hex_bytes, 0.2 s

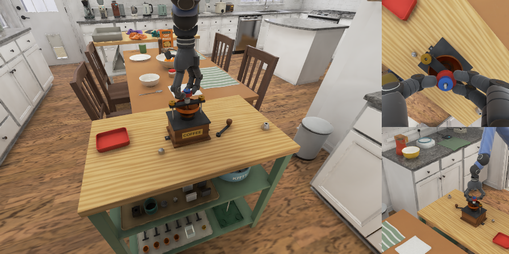R -16 325 620, 0 100 0, 52 0 85, 30, tips 0 -28 158, 15 25 160, -15 25 160. Base. Head -3 38. Camera 526, 0 62 79, 100 0 0

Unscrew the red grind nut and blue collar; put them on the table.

801801721800800800E5E800800800800800800800800800800800800800800
